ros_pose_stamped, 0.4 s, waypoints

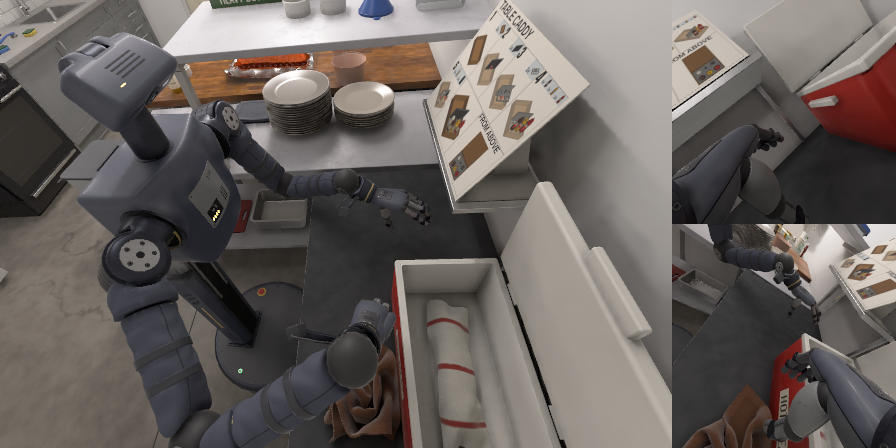R 500 -257 193, 1 0 -100, 23 97 0, 70, tips 15 5 124, 21 90 125, 4 90 125, -13 91 122, -27 92 108. L 608 96 115, 52 -14 -85, -81 24 -53, 96, tips 15 13 122, 21 -106 124, 4 -106 125, -12 -107 122, -28 -105 102. Base. Camera 521 -480 848, -14 61 -78, 99 10 -9
right_pose: {position: {x: 0.5000, y: -0.2568, z: 0.1932}, orientation: {x: 0.115, y: 0.993, z: 0.000, w: 0.003}}
right_gripper: {position: 0.0697}
right_thumb: {thumb_x: 0.0149, thumb_y: 0.0051, thumb_z: 0.1244}
right_index: {index_x: 0.0210, index_y: 0.0897, index_z: 0.1254}
right_middle: {middle_x: 0.0037, middle_y: 0.0900, middle_z: 0.1253}
right_ring: {ring_x: -0.0126, ring_y: 0.0905, ring_z: 0.1217}
right_little: {little_x: -0.0274, little_y: 0.0921, little_z: 0.1082}
left_pose: {position: {x: 0.6077, y: 0.0962, z: 0.1152}, orientation: {x: -0.579, y: 0.767, z: -0.218, w: 0.172}}
left_gripper: {position: 0.0960}
left_thumb: {thumb_x: 0.0155, thumb_y: 0.0126, thumb_z: 0.1225}
left_index: {index_x: 0.0212, index_y: -0.1057, index_z: 0.1241}
left_middle: {middle_x: 0.0037, middle_y: -0.1065, middle_z: 0.1250}
left_ring: {ring_x: -0.0123, ring_y: -0.1066, ring_z: 0.1217}
left_little: {little_x: -0.0282, little_y: -0.1046, little_z: 0.1021}
base: {forward: 0.0000, left: 0.0000, turn_left: 0.000}

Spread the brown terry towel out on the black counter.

right_pose: {position: {x: 0.5070, y: -0.2535, z: 0.0825}, orientation: {x: -0.026, y: 1.000, z: 0.010, w: -0.001}}
right_gripper: {position: 0.0700}
right_thumb: {thumb_x: 0.0150, thumb_y: 0.0041, thumb_z: 0.1244}
right_index: {index_x: 0.0210, index_y: 0.0890, index_z: 0.1256}
right_middle: {middle_x: 0.0036, middle_y: 0.0894, middle_z: 0.1253}
right_ring: {ring_x: -0.0126, ring_y: 0.0900, ring_z: 0.1217}
right_little: {little_x: -0.0273, little_y: 0.0915, little_z: 0.1086}
left_pose: {position: {x: 0.6078, y: 0.0961, z: 0.1152}, orientation: {x: -0.579, y: 0.767, z: -0.218, w: 0.172}}
left_thumb: {thumb_x: 0.0154, thumb_y: 0.0127, thumb_z: 0.1224}
left_index: {index_x: 0.0207, index_y: -0.1062, index_z: 0.1238}
left_middle: {middle_x: 0.0037, middle_y: -0.1060, middle_z: 0.1247}
left_ring: {ring_x: -0.0123, ring_y: -0.1069, ring_z: 0.1220}
left_little: {little_x: -0.0282, little_y: -0.1054, little_z: 0.1017}
